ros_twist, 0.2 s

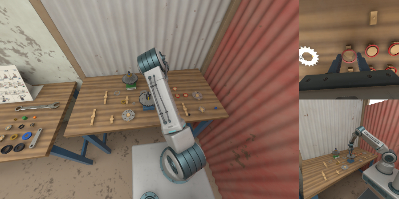R 639 -26 44, 0 0 -100, 1 -100 0, 41. Base. Head -7 52. Camera -2 141 729, 61 -7 -79, -12 -99 0

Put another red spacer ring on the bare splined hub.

twist: {linear: {x: -0.039, y: 0.030, z: 0.209}, angular: {x: -0.07, y: 0.00, z: 0.00}}
gripper: {position: 0.029}
cmd_vel: {linear: {x: 0.000, y: 0.000}, angular: {z: 0.00}}
head: {pan: 0.00, tilt: 0.00}
